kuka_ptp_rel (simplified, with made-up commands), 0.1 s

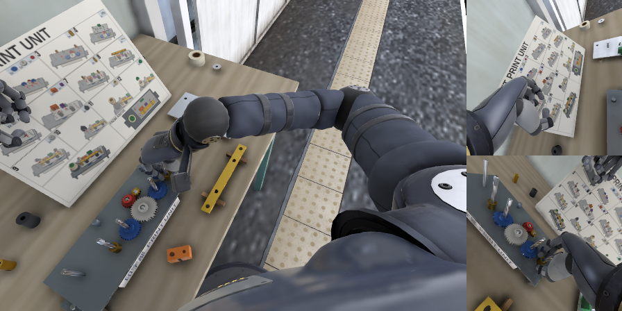R joints 58 34 -72 127 48 -72 31, 410 7 903, 3 1 -100, 55 84 2, 14, tips 14 32 124, 23 60 125, 5 60 125, -10 43 56, -22 42 51. L joints 71 54 -51 124 63 -92 49, 509 200 1052, 0 0 -100, -98 17 0, 11, tips 18 -29 106, 18 -65 108, 7 -44 74, -10 -40 66, -22 -39 60. Torso joints 671. Base. Head -25 57. Camera 125 -29 1369, 49 -23 -84, -42 -91 0

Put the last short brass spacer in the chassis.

R: GRIP(21.9)
R: SET_index({index_x -0.1, index_y 2.8, index_z -0.1})
R: SET_middle({middle_x 0.0, middle_y 2.8, middle_z 0.0})
R: SET_ring({ring_x 0.1, ring_y -2.3, ring_z 4.3})
R: SET_little({little_x -0.4, little_y -1.0, little_z 1.0})
L: GRIP(10.4)
